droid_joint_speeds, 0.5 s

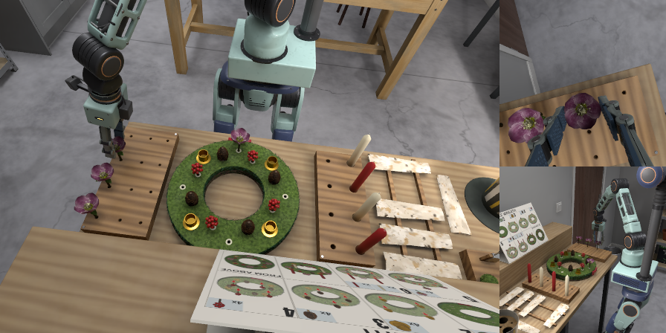R joints 37 34 -3 105 -13 34 60, 405 -364 76, 0 -20 -98, -100 0 0, 54. Torso joints 426. Base. Camera 853 7 716, -56 0 -83, -11 99 7

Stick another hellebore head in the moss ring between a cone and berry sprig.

[0.00, -0.15, 0.01, -0.04, 0.03, 0.19, -0.04, 0.65, 0.000, 0.000, 0.000, 0.000]
